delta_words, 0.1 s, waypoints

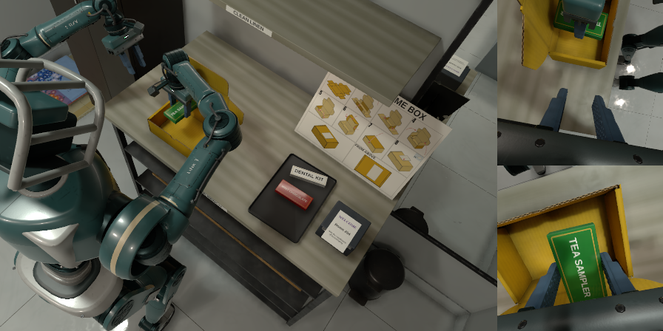R -137 978 800, 0 100 0, -77 0 64, 55. L -277 883 883, 30 93 -23, -61 1 -79, 36. Base. Camera 1095, 8 85 51, 100 -9 0

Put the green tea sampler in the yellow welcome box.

R left 10 down 50 away 10 ccw 3 close 2 L down 1 tipaway 0 B500500500
